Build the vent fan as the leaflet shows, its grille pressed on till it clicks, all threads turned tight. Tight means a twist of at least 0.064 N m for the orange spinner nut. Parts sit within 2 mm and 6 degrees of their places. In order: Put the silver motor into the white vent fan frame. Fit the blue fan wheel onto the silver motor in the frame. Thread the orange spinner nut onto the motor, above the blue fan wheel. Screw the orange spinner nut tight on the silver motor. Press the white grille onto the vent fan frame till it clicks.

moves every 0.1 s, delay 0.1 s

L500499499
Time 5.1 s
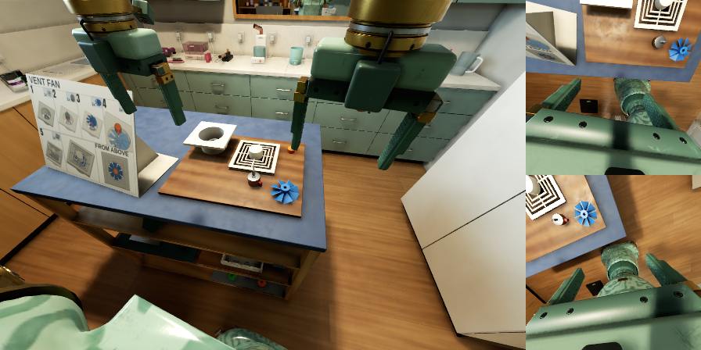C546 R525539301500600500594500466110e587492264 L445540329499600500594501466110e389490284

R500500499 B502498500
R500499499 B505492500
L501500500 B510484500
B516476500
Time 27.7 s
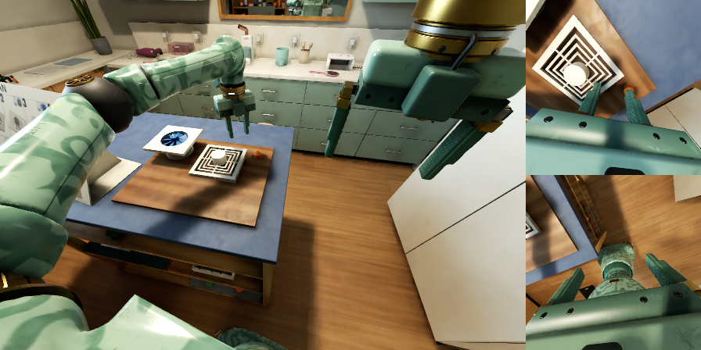C547 R537538297500600500594500466110e597493258 L480582377499600500590500545044e429533326

L525524496500496500500
L510525498
L502516500
L500507500
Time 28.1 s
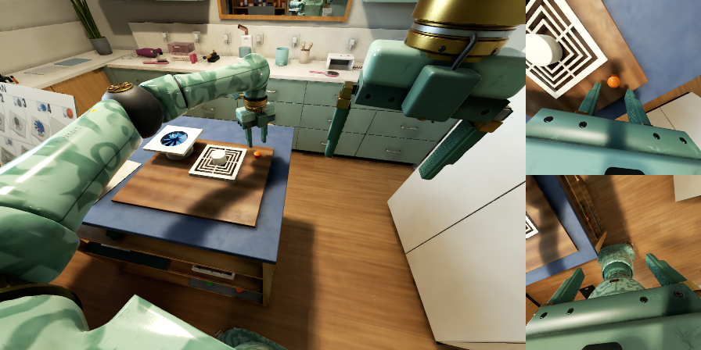C547 R537538297500600500594500466110e597493258 L493591376499600500587501550044e439537327

hold
hold
hold
L499503499
L500509498
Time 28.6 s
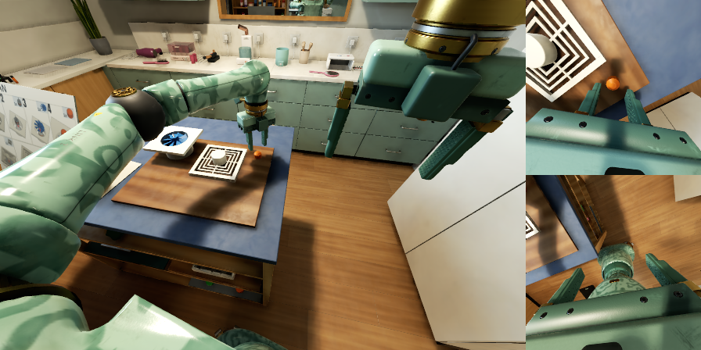C547 R537538297500600500594500466110e597493258 L493593376499600500587501550044e439538327

L500517498
L500523499
L500520499
L500512499
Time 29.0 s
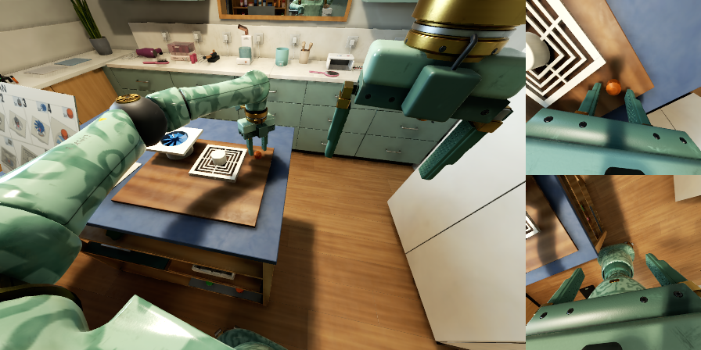C547 R537538297500600500594500466110e597493258 L493600375499600500587501550044e439542327

L499504500
L499501500
hold
hold
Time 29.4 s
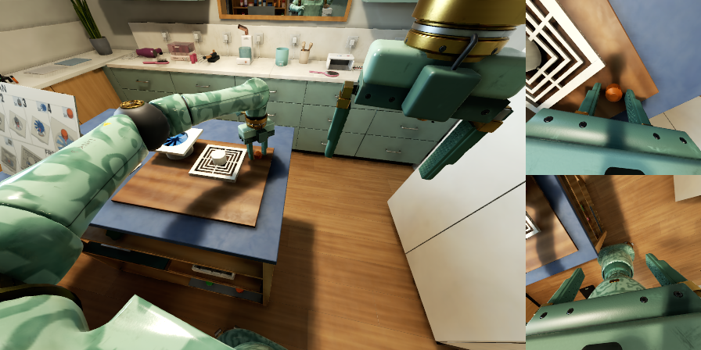C547 R537538297500600500594500466110e597493258 L493603375499600500587501550044e439544327

L500499499500500500460
L500499499500500500460
L500499500500500500460
L500499500500500500490
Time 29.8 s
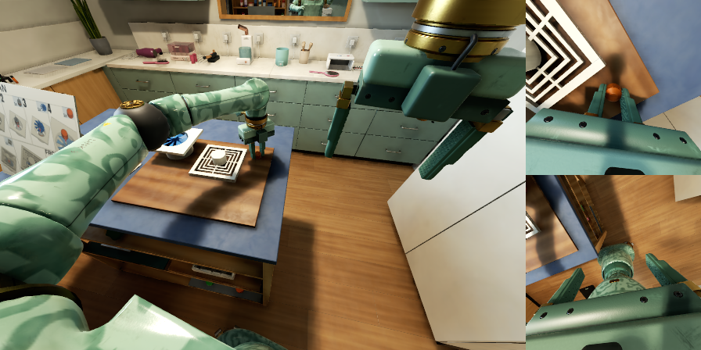C547 R537538297500600500594500466110e597493258 L493603375499600500587501550026e439544327

L500498499500500500490
L500494499500500500490
L497486500500499500500
L488472501500494500500
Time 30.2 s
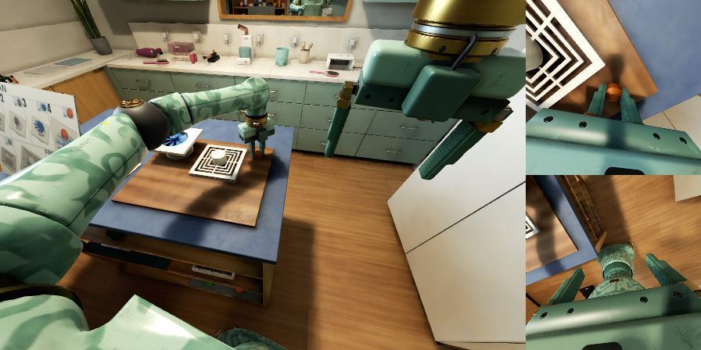C547 R537538297500600500594500466110e597493258 L493602375499600500587501550026e439543327

L477460502500489500500
L463455503500483500500
L451457504499477500500
L445470505499474500500
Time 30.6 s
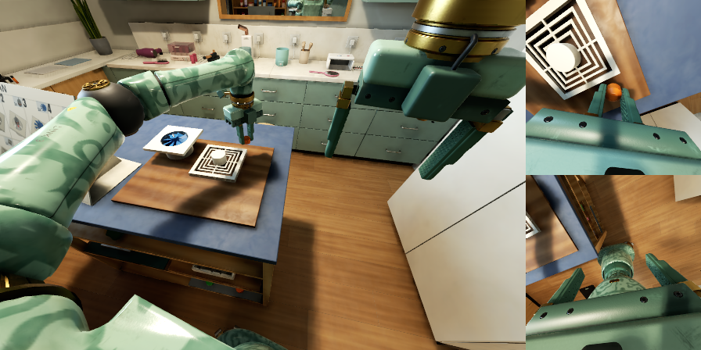C546 R537538297500600500594500466110e597493258 L481585377499600501575500566026e430535326

L443483506499473500500
L442493506499473500500
L442498506499473500500
L442500505500473501500
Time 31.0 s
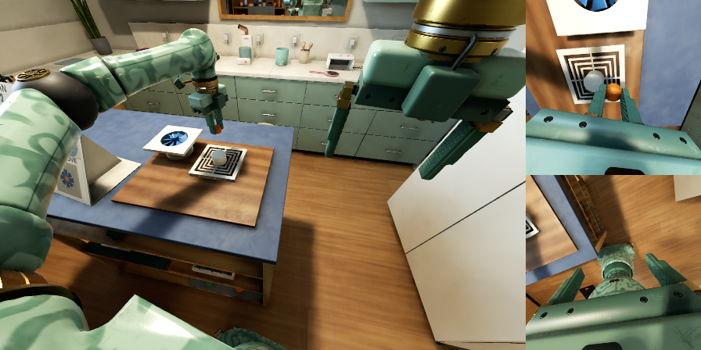C547 R537539297500600500594500466110e597493258 L456579379500600499543500590026e414530322

L443500505500474501500
L443499506500474501500
L445499506500474500500
L453501505500478500500
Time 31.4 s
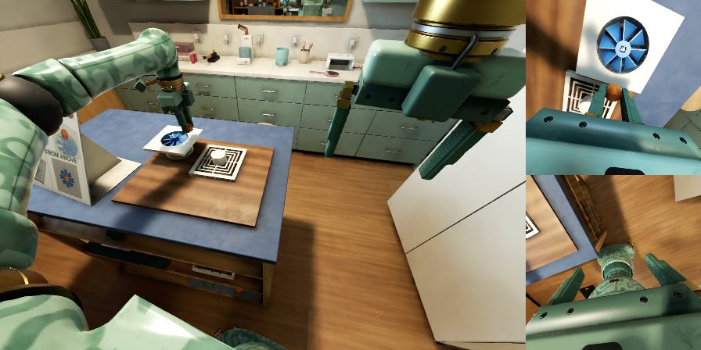C547 R537538297500600500594500466110e597493258 L432579381500600499504501600026e402529316

L464503503500483501500
L479505501500490501500
L492505500500496501500
L498503500
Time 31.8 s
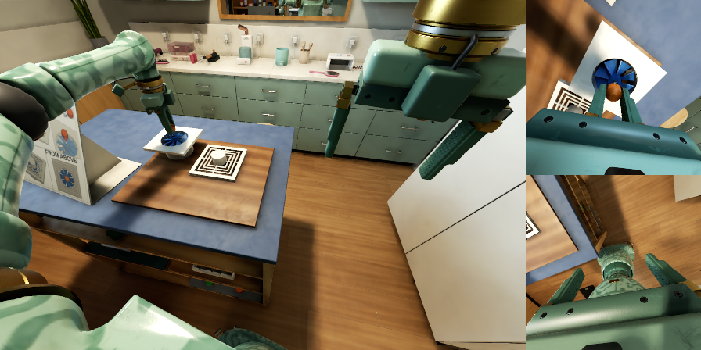C547 R537538297500600500594500466110e597493258 L418581383500600499483501599026e397530313

L500501500
hold
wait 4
L500500500
L500501500
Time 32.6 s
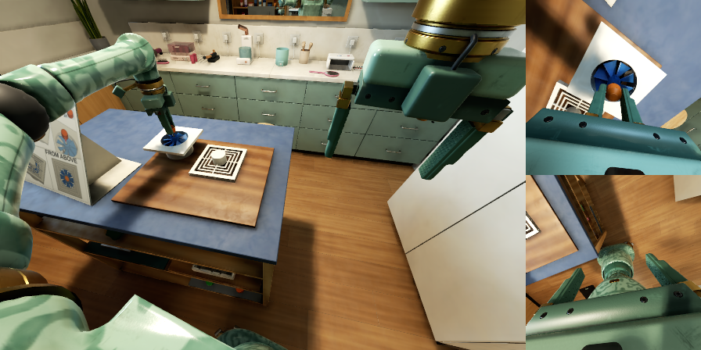C547 R537538297500600500594500466110e597493258 L418581383500600499483501598026e397531313

L500505500
L500509499
L500509499
L500507499
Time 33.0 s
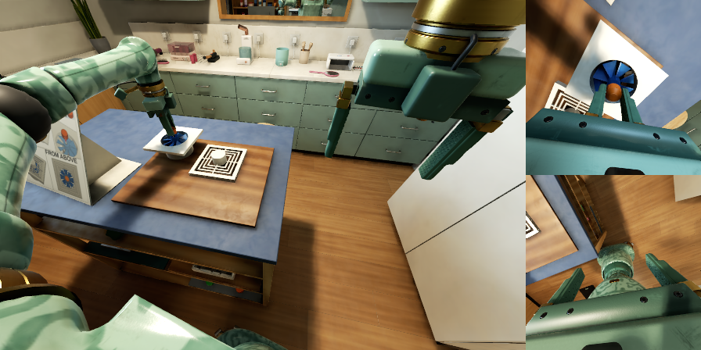C547 R537538297500600500594500466110e597493258 L418584383500600499483501598026e397532314

L500504500
hold
hold
hold
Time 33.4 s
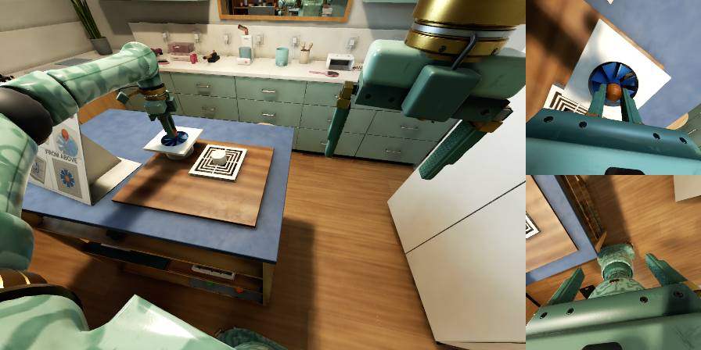C546 R537538297500600500594500466110e597493258 L418586383500600499483501598026e397532314

L500502500500506499500
L500503499500519499500
L500504499501533500500
L500505500501546500500
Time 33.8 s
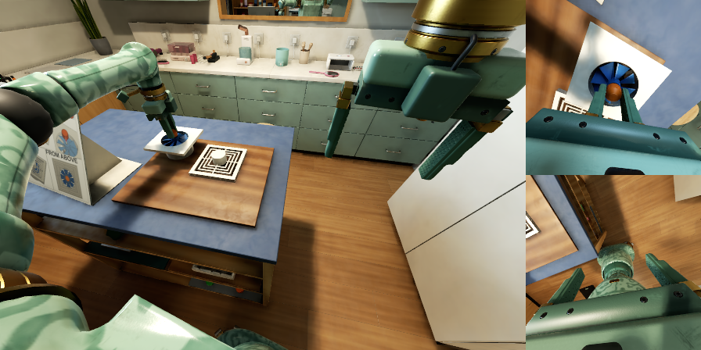C546 R537538297500600500594500466110e597493258 L418586383500600500501500600026e397533314

L500505500500554500500
L500505500500556500500
L500505500500557500500
L500505500501557500500
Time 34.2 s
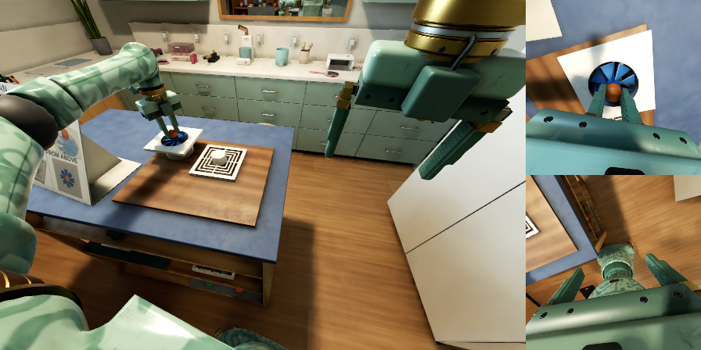C546 R537539297500600500594500466110e597493258 L418586383500600499571501570026e397535314

L499505500501556500500
L499505500501556499500
L499505500500557499500
L500505499500557500500
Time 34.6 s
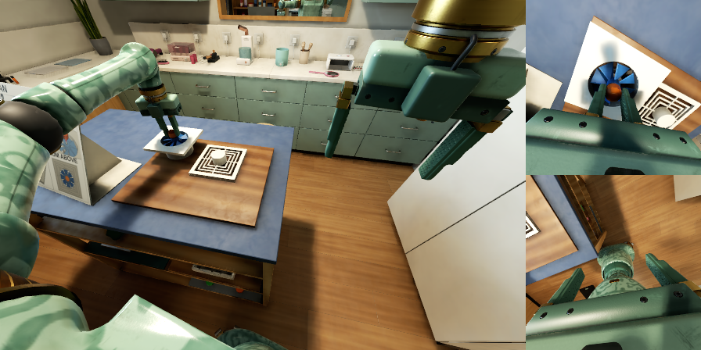C546 R537538297500600500594500466110e597493258 L418586383500600500600500495026e397538314

L500505499500556500500
L499505499500556499500
L499506499500557499500
L499505499501557500500
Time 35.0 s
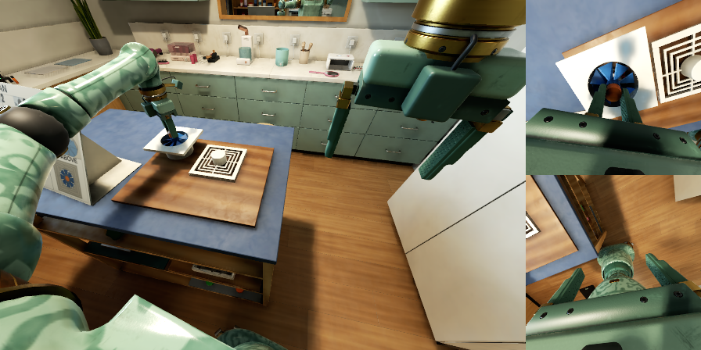C546 R537538297500600500594500466110e597493258 L418586383500600500563500423026e398540314

L499505500501557500500
L499506500500557500500
L499506500500556500500
L499505500501556500500
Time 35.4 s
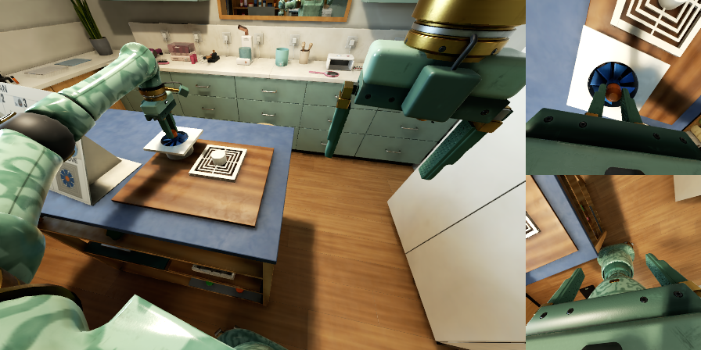C546 R537538297500600500594500466110e597493258 L418586383500600500485500401026e398543314

L499505499501557500500
L499505500500557499500
L499505500500557499500
L500506499501556500500
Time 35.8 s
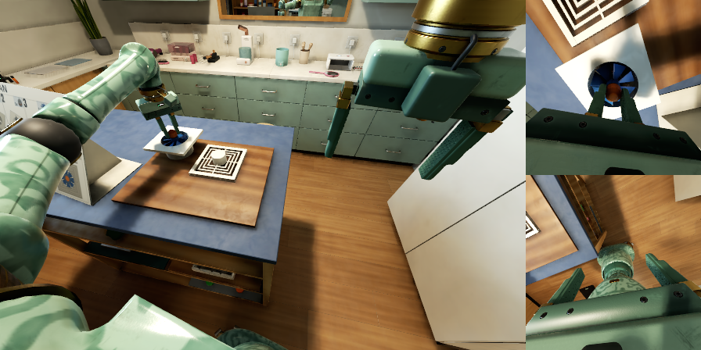C546 R537538297500600500594500466110e597493258 L418586383500600499417500444026e399546315

L500506499501556500500
L500505499500557499500
L500505500500557499500
L500505499500557499500
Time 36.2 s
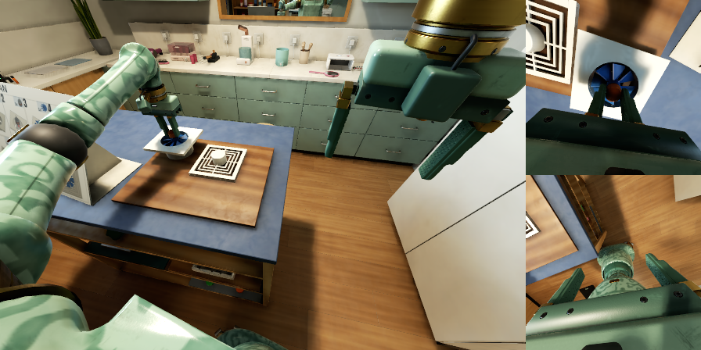C546 R537538297500600500594500466110e597493258 L418586383500600500403500524026e400548315

L499505499500551500500
L499506499500541500500
L499506499499527500500
L499506499499513500500
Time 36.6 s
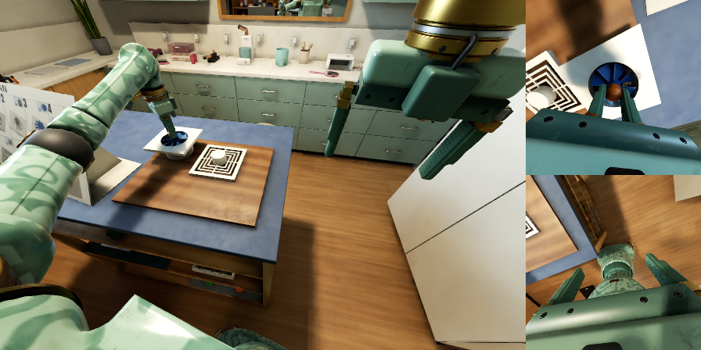C546 R537538297500600500594500466110e597493258 L418586383500600501439499579026e401551315

hold
hold
L499500500
L499500499499498500513
